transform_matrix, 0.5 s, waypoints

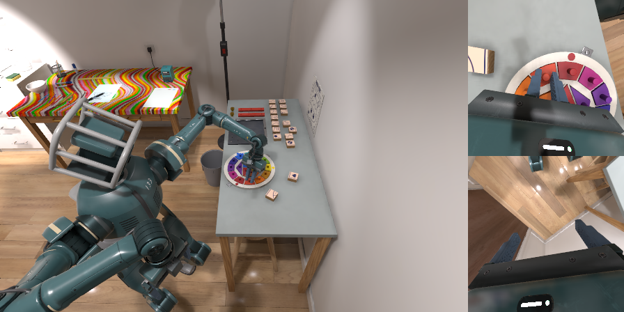R 398 -124 282, 0 0 -100, 0 100 0, 110. L 314 455 34, -3 -35 -94, -99 11 0, 19. Base. Camera 697 -232 967, -40 59 -70, 85 53 -4
right matrix: -1.000 0.000 0.000 0.398 0.000 1.000 0.000 -0.124 0.000 0.000 -1.000 0.282; gripper: 0.110
left matrix: -0.102 -0.994 -0.035 0.314 -0.931 0.108 -0.349 0.455 0.350 -0.003 -0.937 0.034; gripper: 0.019
base: 0.000 0.000 0.000

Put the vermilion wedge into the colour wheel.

right matrix: -1.000 0.000 0.000 0.398 0.000 1.000 0.000 -0.123 0.000 0.000 -1.000 0.282
left matrix: -0.103 -0.994 -0.034 0.314 -0.931 0.108 -0.349 0.455 0.350 -0.004 -0.937 0.052; gripper: 0.028
